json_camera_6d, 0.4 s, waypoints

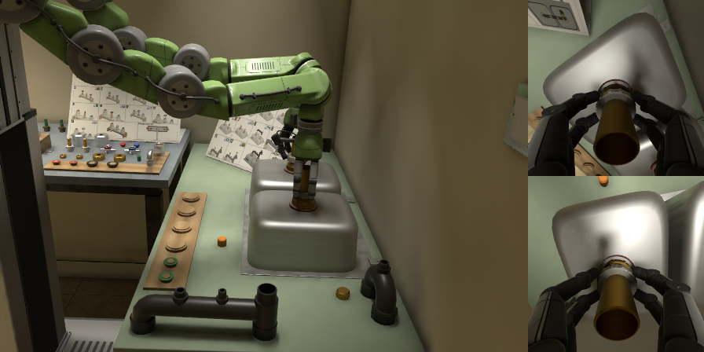R 101 32 1145, -5 92 38, 13 -37 92, 45, tips 19 -30 146, 18 31 147, -18 33 147, -18 -30 146. L 99 -61 1369, -5 92 38, 84 25 -48, 43, tips 20 29 146, 18 -30 146, -18 -32 147, -18 32 147. Base. Camera 637, 5 -92 -38
{"right": {"position": [0.101, 0.032, 1.145], "rotation": [-0.990, -0.095, 0.103, 0.131, -0.373, 0.918], "gripper": 0.045, "thumb": [0.019, -0.030, 0.146], "index": [0.018, 0.031, 0.147], "middle": [-0.018, 0.033, 0.147], "ring": [-0.018, -0.030, 0.146]}, "left": {"position": [0.099, -0.061, 1.369], "rotation": [0.539, -0.295, 0.789, 0.841, 0.245, -0.482], "gripper": 0.043, "thumb": [0.020, 0.029, 0.146], "index": [0.018, -0.030, 0.146], "middle": [-0.018, -0.032, 0.147], "ring": [-0.018, 0.032, 0.147]}, "base": [0.000, 0.000, 0.000]}

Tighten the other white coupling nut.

{"right": {"position": [0.102, 0.033, 1.145], "rotation": [-0.989, -0.099, 0.112, 0.141, -0.372, 0.917], "gripper": 0.058, "thumb": [0.019, -0.037, 0.146], "index": [0.018, 0.038, 0.147], "middle": [-0.018, 0.038, 0.147], "ring": [-0.018, -0.036, 0.146]}, "left": {"position": [0.099, -0.060, 1.368], "rotation": [0.543, -0.294, 0.787, 0.838, 0.247, -0.486], "gripper": 0.059, "thumb": [0.019, 0.038, 0.146], "index": [0.018, -0.038, 0.146], "middle": [-0.018, -0.038, 0.147], "ring": [-0.018, 0.037, 0.147]}, "base": [0.000, 0.000, 0.000]}
